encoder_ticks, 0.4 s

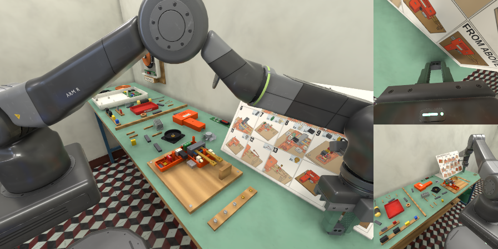R joints 43 77 32 0 71 -89, 552 -548 26, 0 0 -100, 72 -69 0, 25. Torso joints 487. Base. Camera 179 -540 402, 52 72 -47, 79 -61 -5
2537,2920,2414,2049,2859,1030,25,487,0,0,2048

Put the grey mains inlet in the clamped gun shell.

2538,2889,2413,2049,2890,1030,0,487,0,0,2048
